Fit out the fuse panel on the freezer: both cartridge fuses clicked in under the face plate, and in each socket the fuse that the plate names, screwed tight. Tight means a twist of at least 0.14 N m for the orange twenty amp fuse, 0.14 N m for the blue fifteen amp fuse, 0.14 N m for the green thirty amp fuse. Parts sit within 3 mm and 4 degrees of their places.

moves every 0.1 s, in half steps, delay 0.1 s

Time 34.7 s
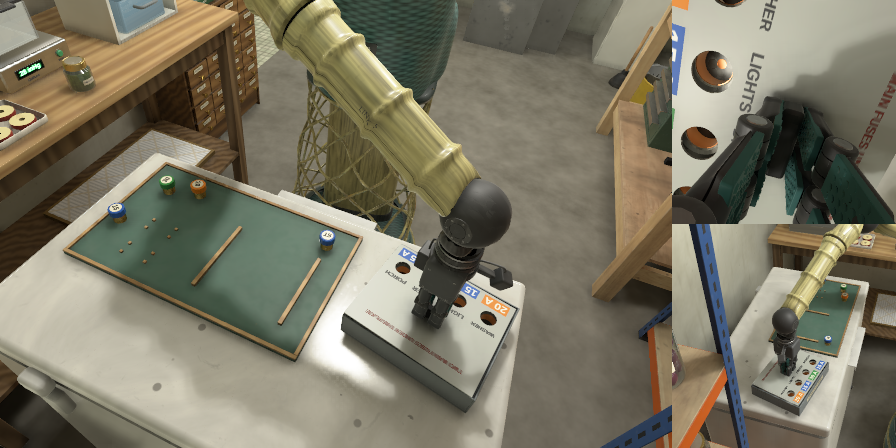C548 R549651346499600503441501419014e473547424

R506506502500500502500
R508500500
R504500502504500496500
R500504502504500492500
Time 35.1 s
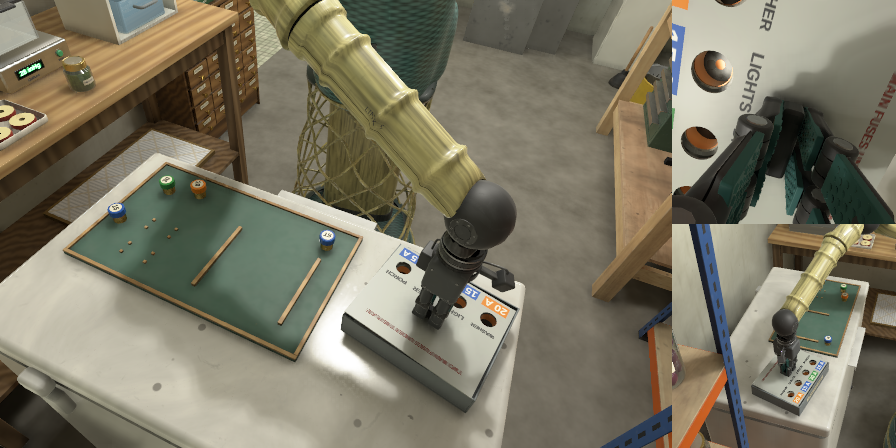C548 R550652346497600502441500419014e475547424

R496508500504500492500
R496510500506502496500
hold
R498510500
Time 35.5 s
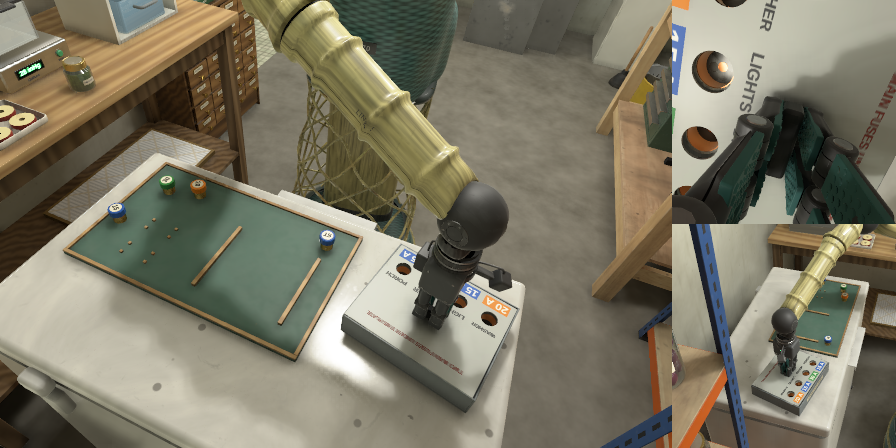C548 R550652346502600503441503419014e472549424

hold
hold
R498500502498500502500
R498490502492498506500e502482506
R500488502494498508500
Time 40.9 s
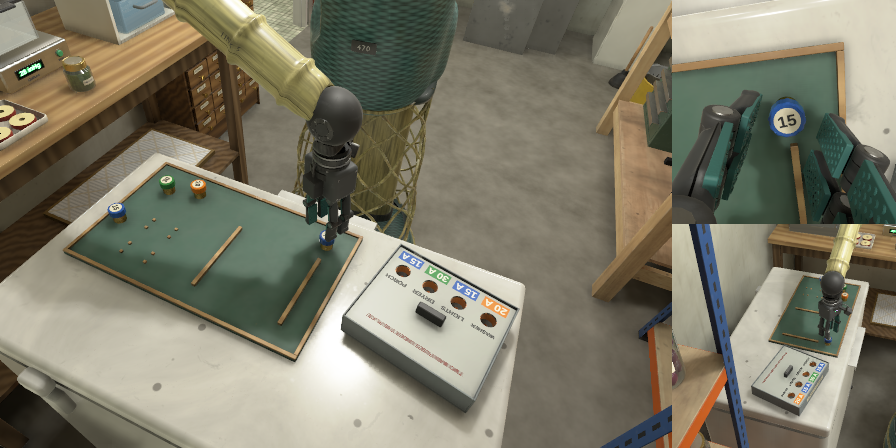C548 R506652393501600500566500425044e414539447

R502524500e504512492
R502510502e504506496
Re502502498
hold
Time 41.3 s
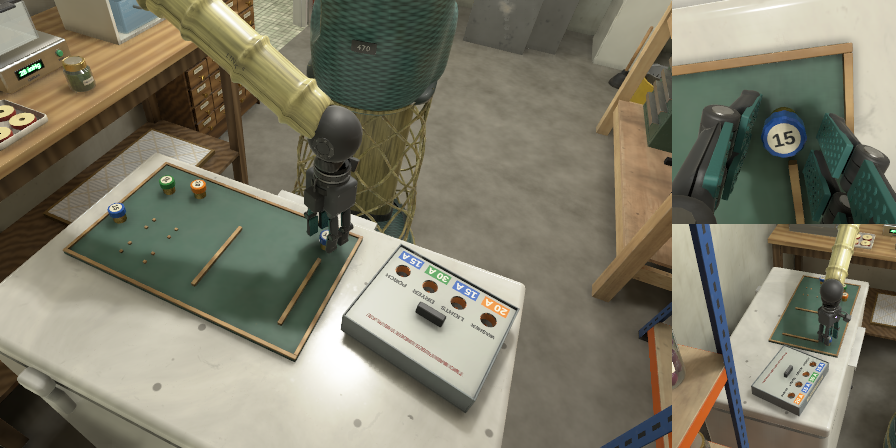C548 R507658393500600500566500425044e415543444

R500500500
R500500500500500500468
hold
hold
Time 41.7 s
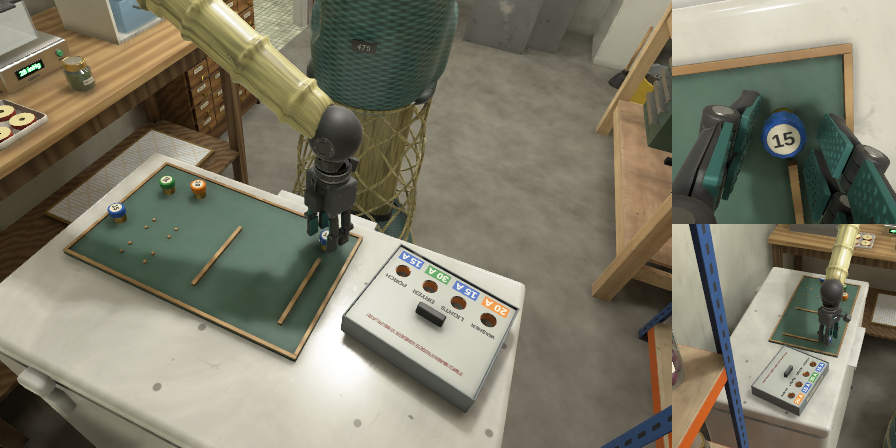C548 R507658393501600500566500425042e415543444

hold
hold
hold
R500482500
R502460500500498500500
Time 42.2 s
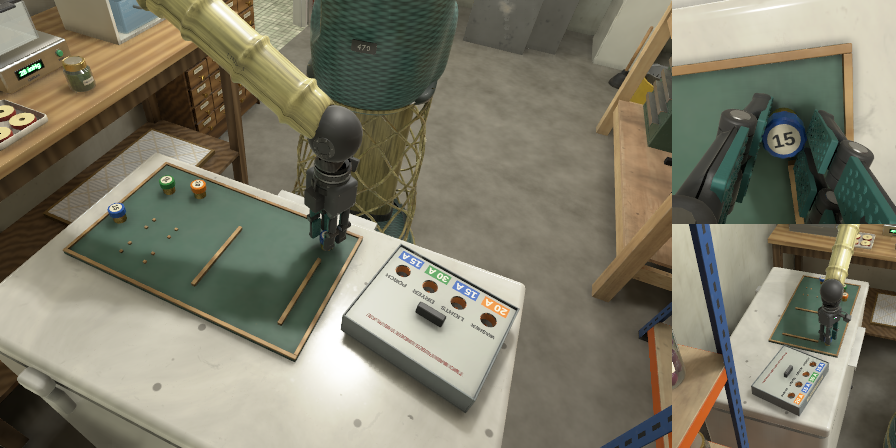C548 R507658393500600500566500425029e415543444

R510430496500488500500e501472514
R523412487500474502500e506472510
R549430470500442502500e527494487
R572464455500412500500e548522460
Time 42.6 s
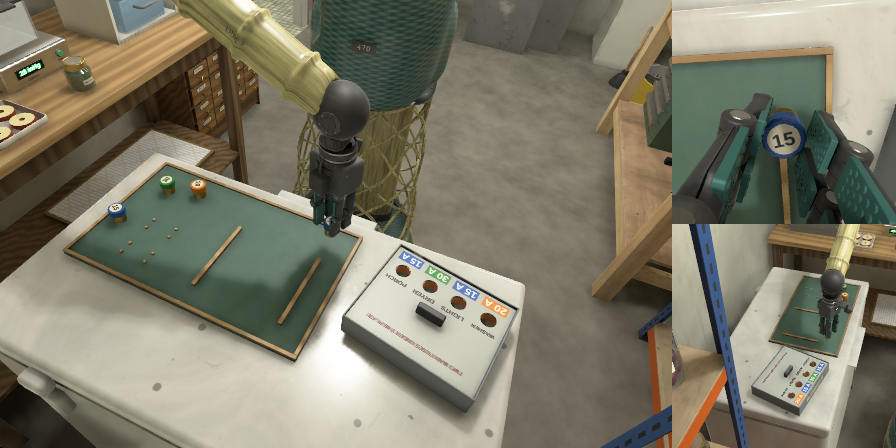C548 R509644391500600500574500432029e415537447

R584488446500398500500e560540447
R586498444500396500500e564544447
R582500449500398498500e566546451
R578502453498404498500e564544457
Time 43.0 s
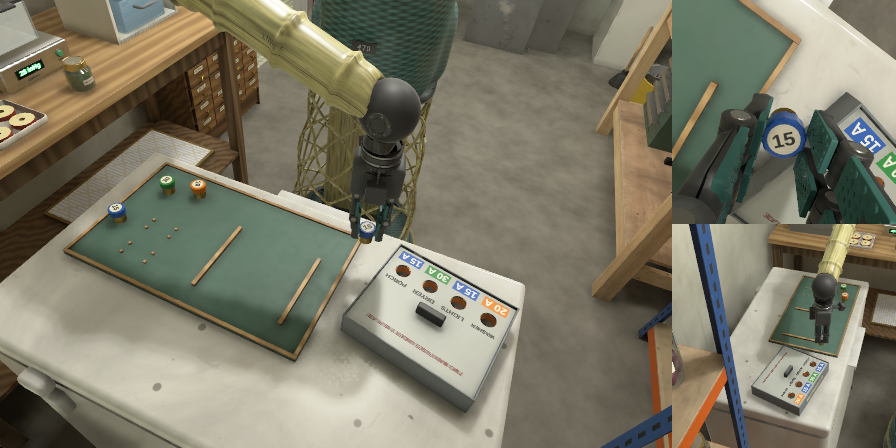C548 R526639380499600501600501498029e428544437

R566514459498420498500e553542466
R549524470498438500500e543538472
R527526483498466500500
R508524496498488500500
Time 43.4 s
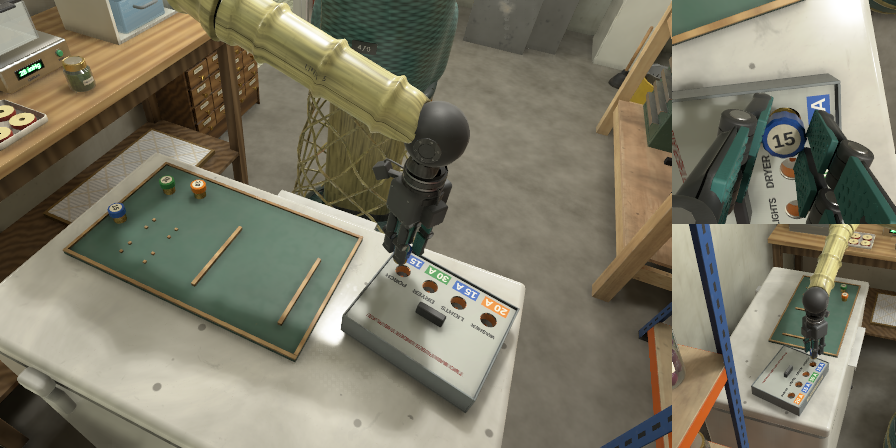C548 R540642372500600501583500557029e440553429

R500516500
hold
hold
hold
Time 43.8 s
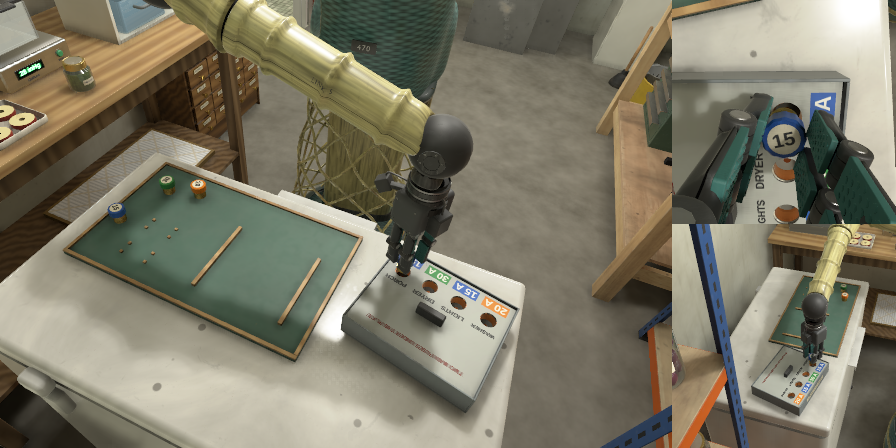C548 R541645371500600500579500561029e441555428

R502506502
R502516504
R502522504
R502520502
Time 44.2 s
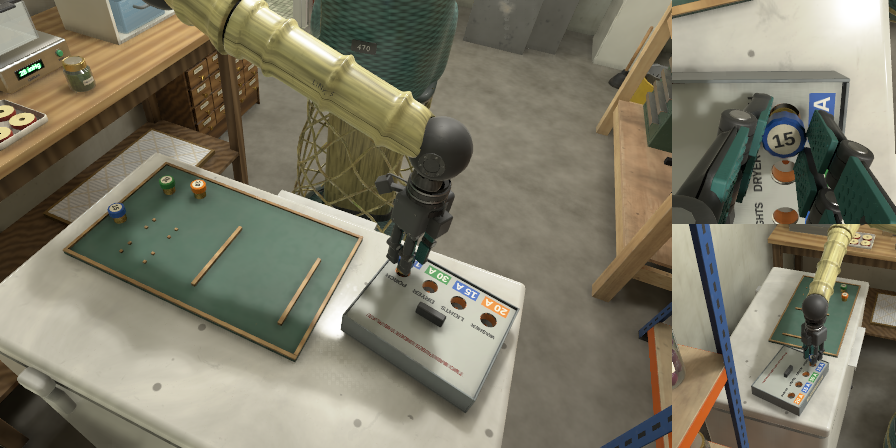C548 R542647371499600500579500561029e442556427

R500516500
R500514500
R500508500
Re498510498
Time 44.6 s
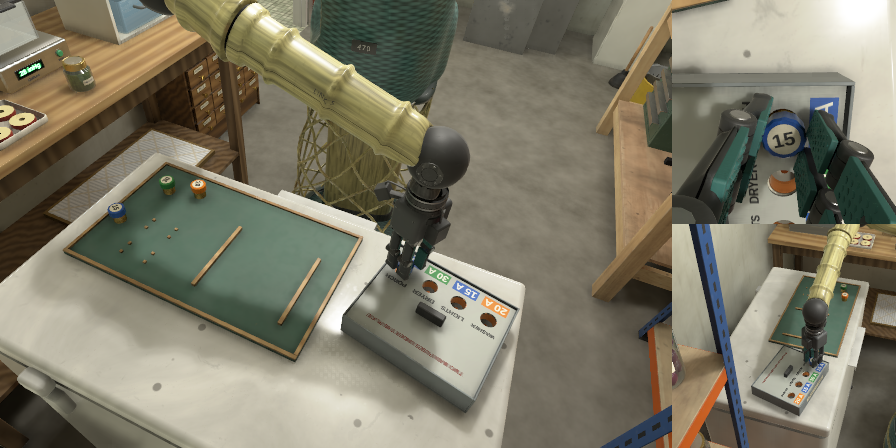C548 R542651371500600500579500561029e442557427

hold
hold
R498506500500534500500
R500506500500568500500e506486502
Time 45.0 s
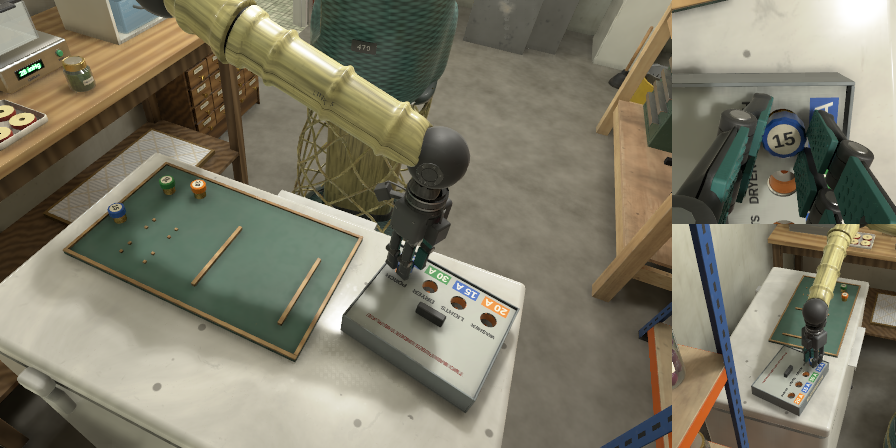C548 R542651371500600500579500561029e442558427

R500504500500588500500
R500504500500600500500e510478504
R500504500500606500500
R500504500500606500500e514474503
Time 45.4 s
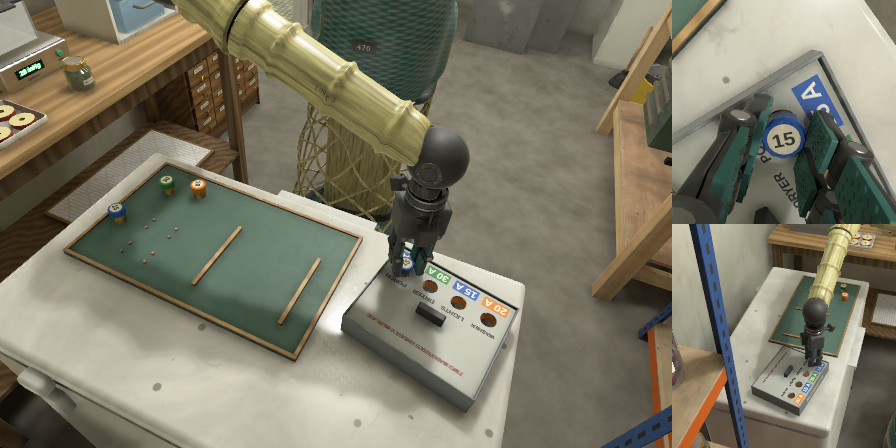C548 R542651371500600500600500503029e444554427

R500504500500606500500
R500504500500606500500e516470505
R500504500500604500500
R500504500500604500500e520470505
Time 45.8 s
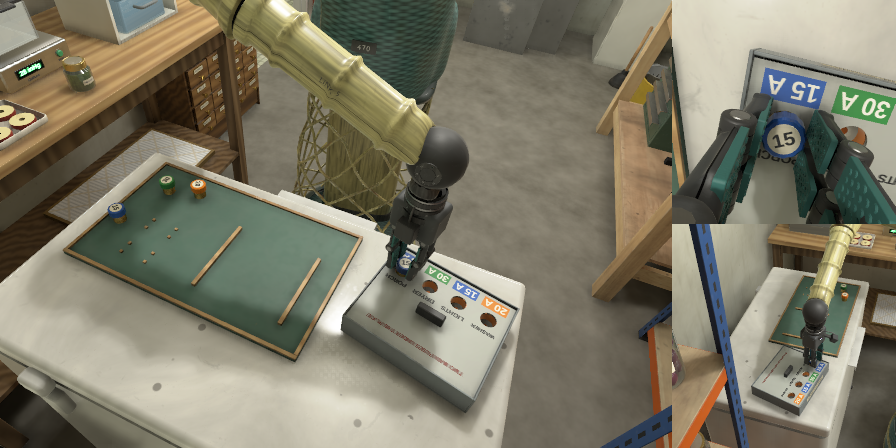C548 R542651371500600500571500430029e447547429

R502504500500606500500
R502504500500606500500e526462509
R502504502500606500500
R502502502500606500500e534462509
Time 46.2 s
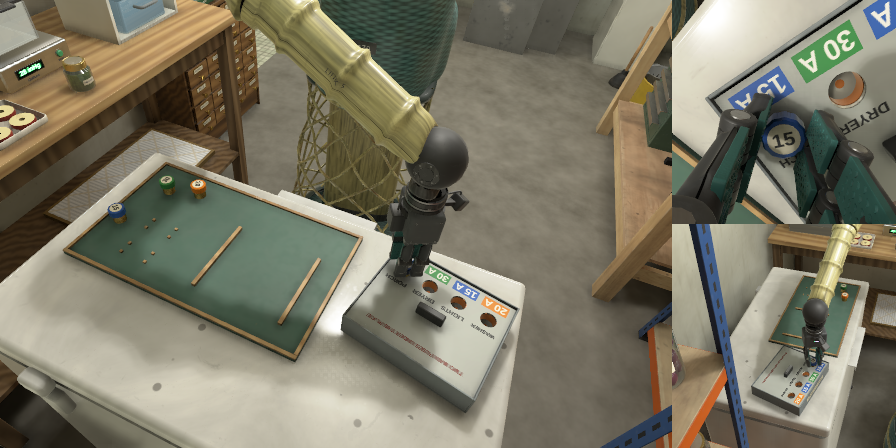C548 R542651371500600500499500400029e453539430

R502502502502608500500
R502502502502610500500e543460512
R504502502500610500500
R504502502500610500500e551458514
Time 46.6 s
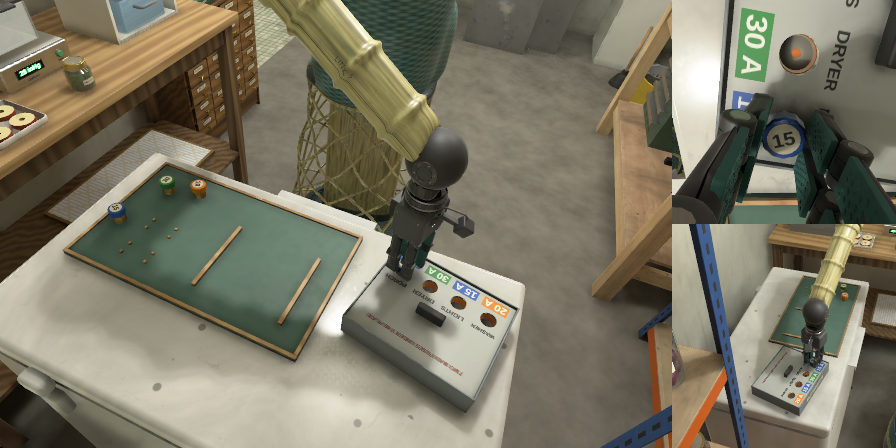C548 R542651371500600500426500433029e461530433

R504502502502612500500
R504502502502614500500e561460517
R506502502500616500500
R506502504500616500500e569464521
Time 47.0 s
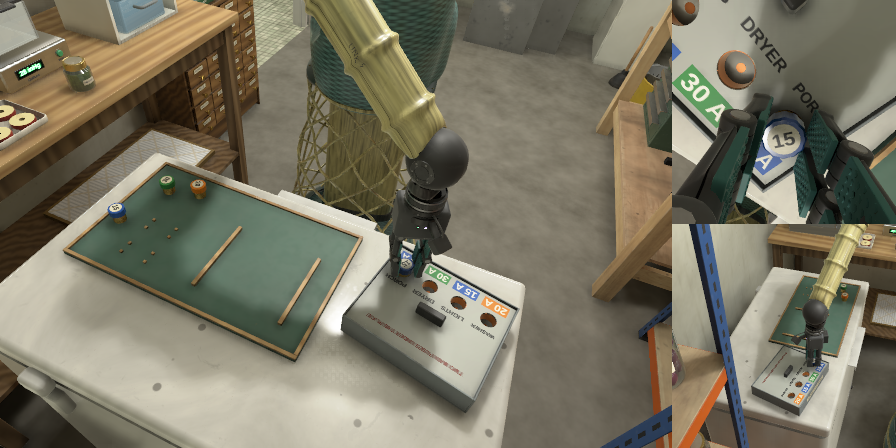C548 R541651371500600500401500513029e473520437

R506502504500614500500
R506502504500614500500
R508502504502614500500e575476523
R508502504500594500500e543488512
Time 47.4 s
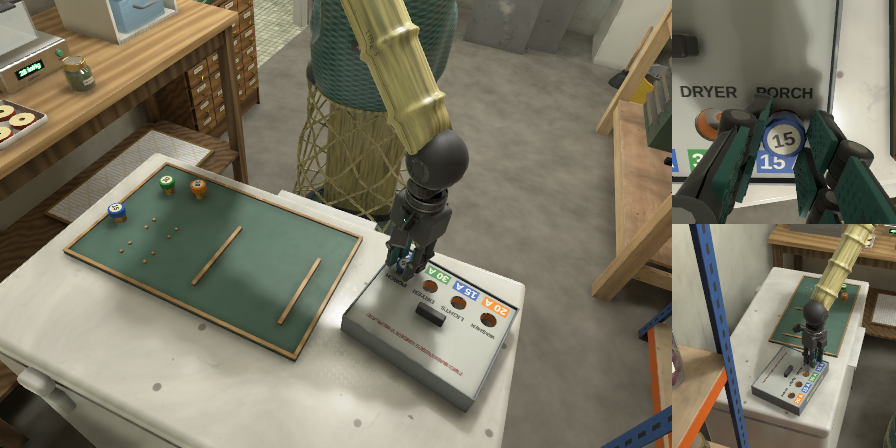C548 R541651371500600500447500585029e489512442

R508502504500568500500e508500502
R506502502502538498500e494504496
R506502502502514498514
hold
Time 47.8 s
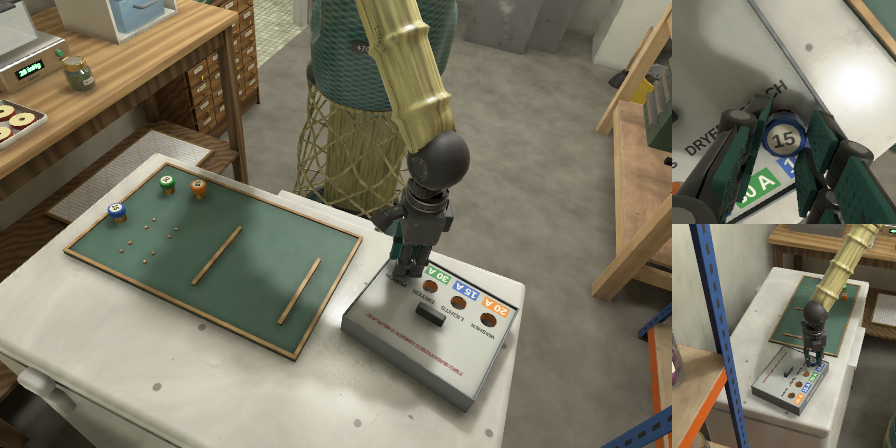C548 R541651371499600500498500600029e494511444

hold
hold
R500498502500496500500
R500498502500472500500
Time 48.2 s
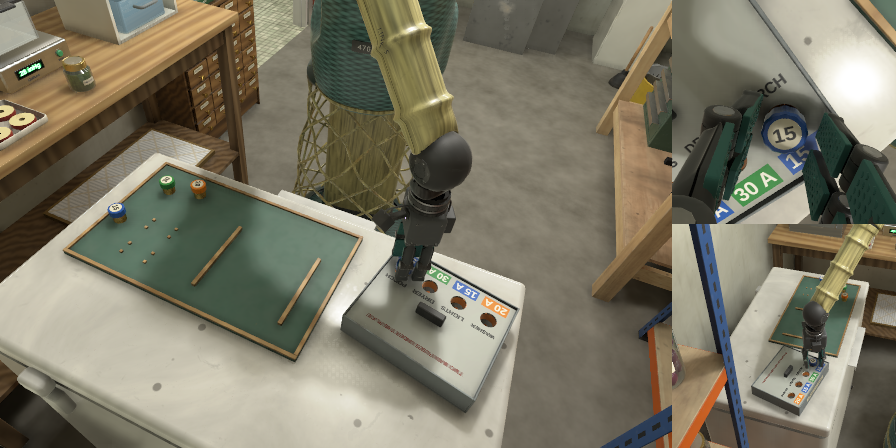C548 R542652371500600500499500600043e494511443

R500500500500440500500e453514486
R498500498500414498500
R498500498500396498500e429530477
R500500500500386500500e429536477
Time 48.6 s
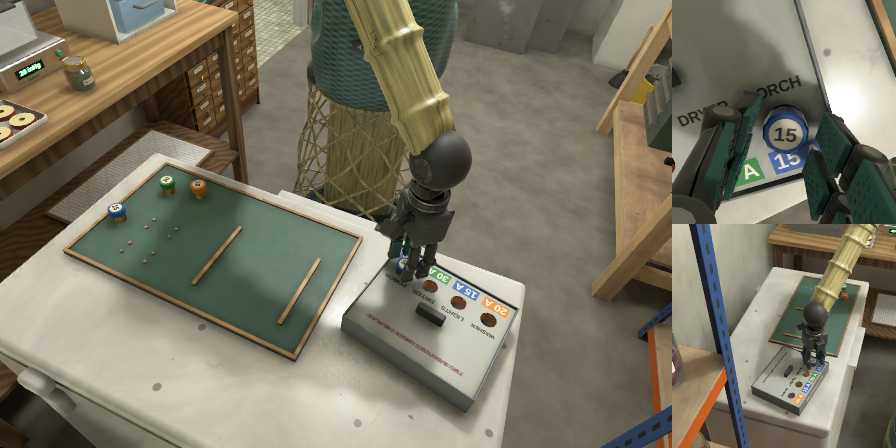C548 R542651371500600500460500591043e486514441

R502500502498384500500
R500500500498386500500e433540479
R498498500500386500500
R498500500500388500500e443546480
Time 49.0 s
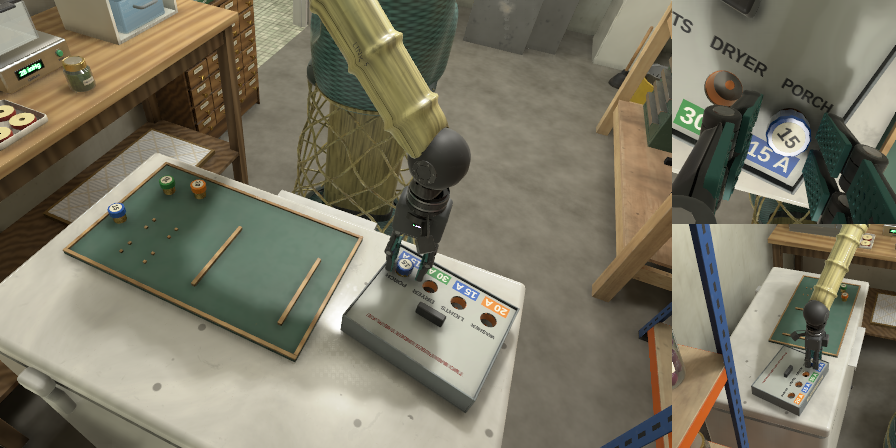C548 R542651371500600499404500527043e471522436

R500500500500390500500
R502500500500392500500e455544486
R500500500500392500500e457546486
R498502500500392500500
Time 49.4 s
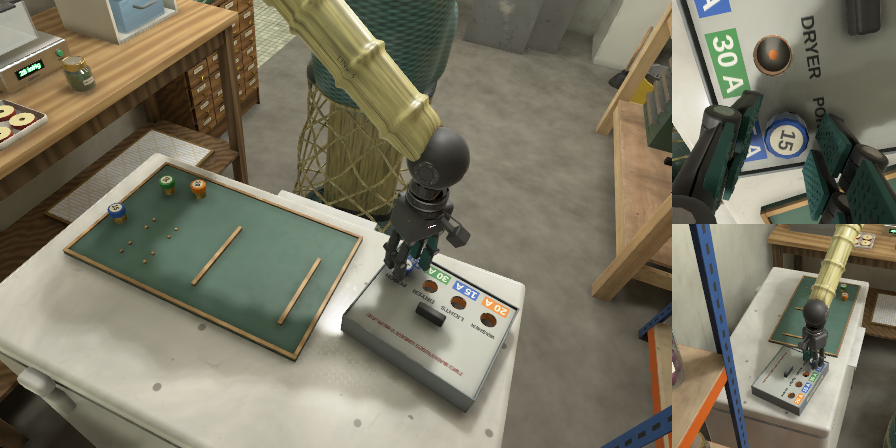C548 R542651371500600500416500446043e459532432

R500500500500394500500e466542489
R502500500500396500500
R500500500500396500500e474540491
R500500500500396500500
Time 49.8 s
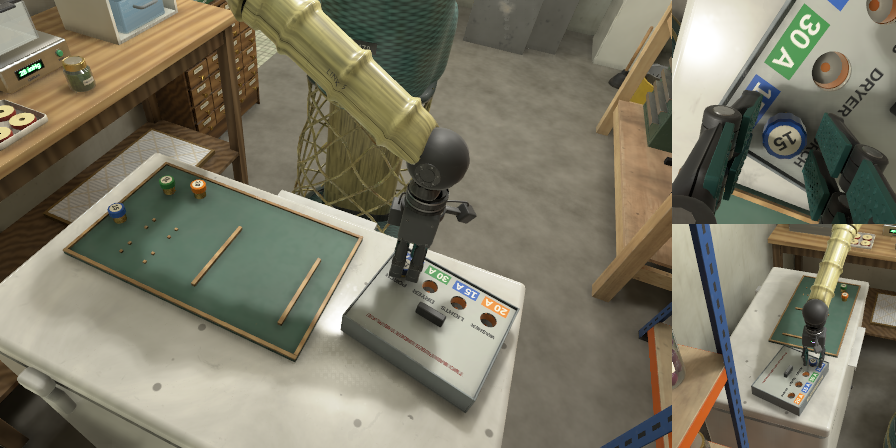C548 R542651371500600500482500402043e452541430

R500500500500396500500e476534495
R500500502498396500500
R500502500500396500500e480534495
R500500500500396500500
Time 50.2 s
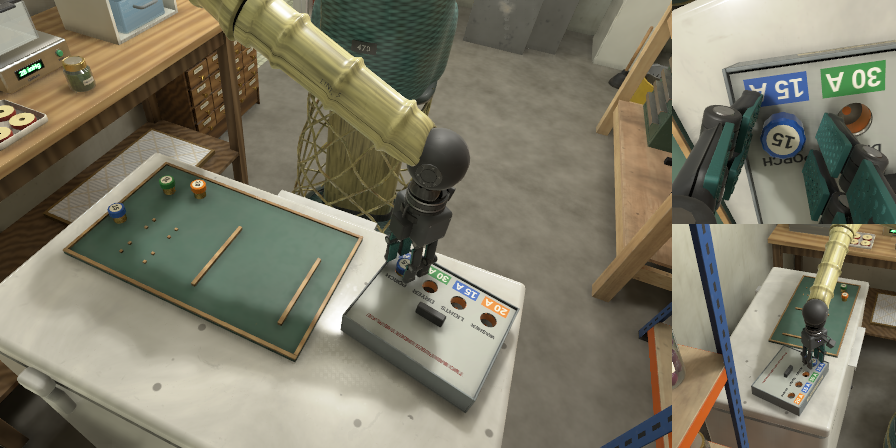C548 R542651371500600500558500419043e447548428

R500502500500396500500e486532495
R500500500500396500500
R500500500500396500500e486530497
R500500500500398500500
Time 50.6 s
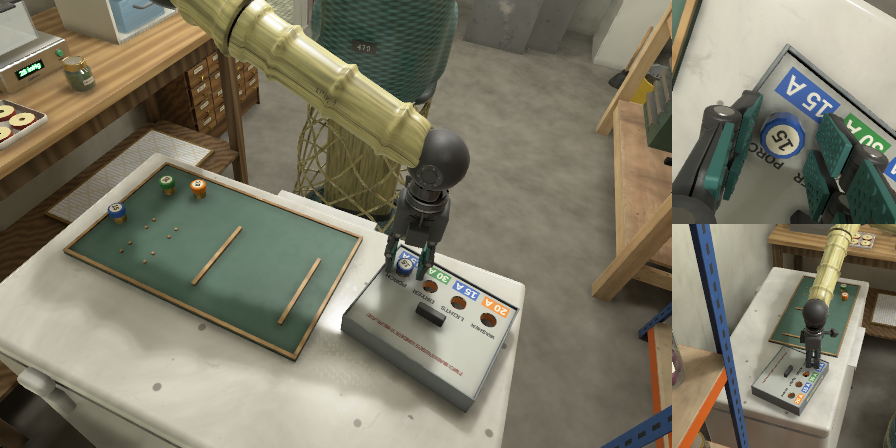C548 R542651371500600500599500485043e444555427

R500500500500408500500e488524499
R500500500500426500500
R500500502500448500500
R502498500500474500500
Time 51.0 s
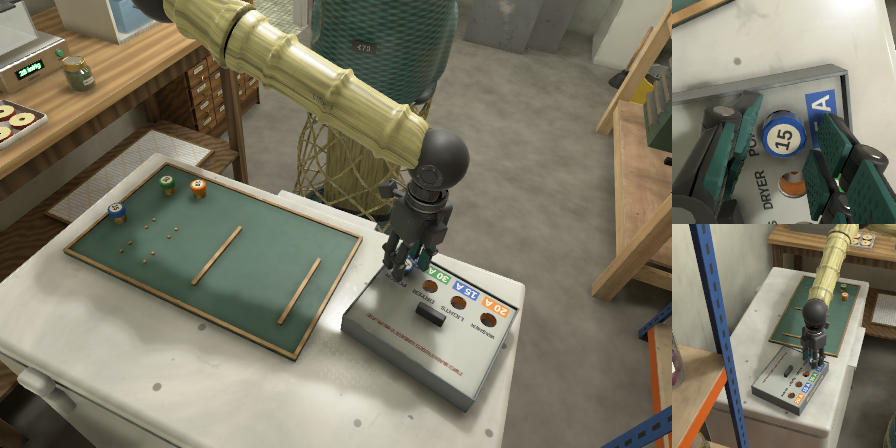C548 R542652371500600500586500551043e441560427

hold
hold
hold
R500500500500502500469
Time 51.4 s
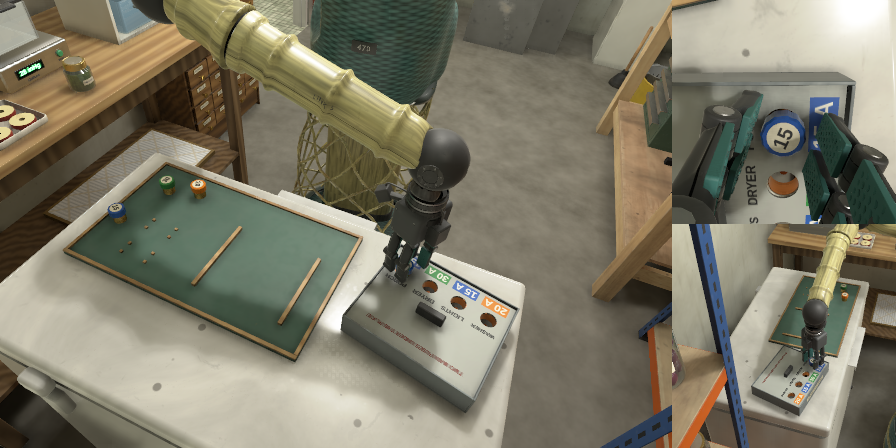C548 R542651371500600500579500561043e441560426

hold
hold
R500500502
R500500502500512500500e498502500
